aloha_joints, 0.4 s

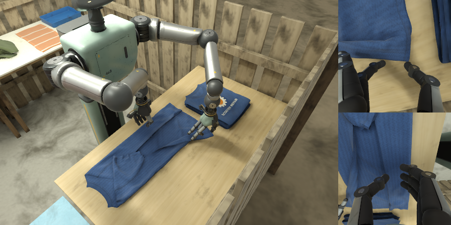R joints 100 2 -112 130 -68 -6 35, 278 -3 103, 0 0 -100, -100 0 0, 24, tips 0 -22 145, 23 20 147, 0 20 146, -23 20 146. L joints 87 33 -107 87 -70 -2 26, 553 196 47, 0 -1 -100, 48 88 -1, 42, tips 0 31 145, 23 -99 132, 0 -28 147, -23 -103 129. Torso joints 763. Base. Camera 931 -552 1056, -45 52 -72, 77 64 -2
[1.514, 0.575, -1.872, 1.526, -1.228, -0.027, 0.451, 0.33, 0.000, 0.031, 0.145, 0.023, -0.099, 0.132, 0.000, -0.028, 0.147, -0.023, -0.103, 0.129, 1.737, 0.040, -1.953, 2.278, -1.180, -0.109, 0.614, 0.19, 0.000, -0.022, 0.145, 0.023, 0.020, 0.147, 0.000, 0.020, 0.146, -0.023, 0.020, 0.146, 0.763, 0.000, 0.000, 0.000]

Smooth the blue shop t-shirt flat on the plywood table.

[1.500, 0.572, -1.876, 1.512, -1.213, -0.031, 0.433, 0.33, 0.000, 0.031, 0.145, 0.023, -0.103, 0.128, 0.000, -0.028, 0.146, -0.023, -0.103, 0.129, 1.737, 0.039, -1.953, 2.277, -1.180, -0.109, 0.614, 0.19, 0.000, -0.022, 0.145, 0.023, 0.020, 0.147, 0.000, 0.020, 0.146, -0.023, 0.020, 0.147, 0.763, 0.000, 0.000, 0.000]
